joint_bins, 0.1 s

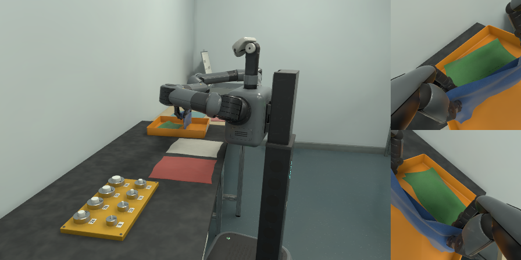R joints 78 104 -78 115 104 -55 10, 535 -362 111, -19 1 -98, 93 33 -17, 0, tips 18 33 123, 24 47 124, 6 49 125, -12 45 119. L joints 96 19 -75 99 68 -94 113, 482 -183 114, -15 -11 -98, -97 -20 17, 0, tips 18 -45 120, 25 -60 125, 6 -59 123, -13 -56 121. Torso joints 565. Base. Camera -244 1351 523, 37 -88 -28, -92 -39 2

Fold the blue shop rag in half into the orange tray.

127 126 127 127 127 129 128 0 128 128 128 128 128 128 128 128 128 128 128 128 127 128 127 128 127 129 128 0 128 128 128 128 128 128 128 128 128 128 128 128 128 128 128 128
